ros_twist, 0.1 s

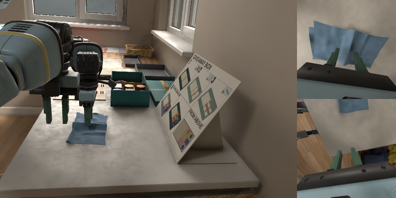R 419 -200 151, -1 1 -100, 100 0 -1, 29. L 479 35 36, 0 0 -100, -4 -100 0, 44. Base. Camera 552 -815 444, 15 92 -35, 99 -14 7

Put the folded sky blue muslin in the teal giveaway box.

right_twist: {linear: {x: 0.000, y: 0.000, z: 0.000}, angular: {x: 0.00, y: 0.00, z: 0.00}}
right_gripper: {position: 0.029}
left_twist: {linear: {x: 0.000, y: 0.002, z: -0.047}, angular: {x: 0.00, y: 0.00, z: 0.00}}
left_gripper: {position: 0.044}
cmd_vel: {linear: {x: 0.000, y: 0.000}, angular: {z: 0.00}}
